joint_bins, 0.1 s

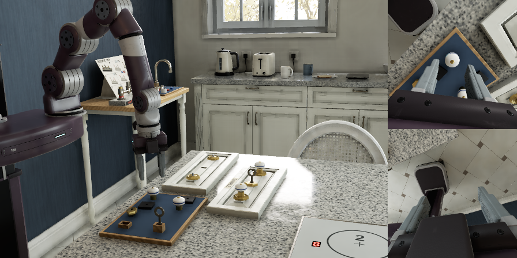R joints 30 -1 5 130 0 46 -30, 288 -320 285, 0 0 -100, 0 -100 0, 94. L joints -1 33 15 117 -7 15 -35, 391 187 92, -1 3 -100, 68 74 2, 50. Torso joints 783. Base. Camera 1188 -900 551, -50 84 -24, 86 50 -3

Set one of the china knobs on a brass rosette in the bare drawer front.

128 128 128 128 128 128 128 255 127 130 129 127 128 126 129 136 128 128 128 128
